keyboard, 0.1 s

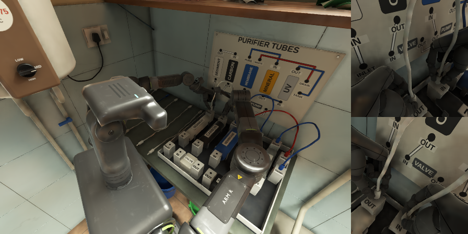R 274 554 683, -20 97 14, 50 -2 86, 6, tips 15 35 125, 23 55 126, 6 56 125, -10 43 56, -22 42 51. L 208 555 744, 25 86 -44, -88 0 -48, 2, tips 16 -35 124, 18 -58 126, 7 -45 62, -10 -43 56, -22 -42 51. Base. Camera 1569, 0 65 76, 100 0 0

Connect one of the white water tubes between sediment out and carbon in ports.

R> x6 L> x2 thumb 1 -3 -2 index 1 3 -2
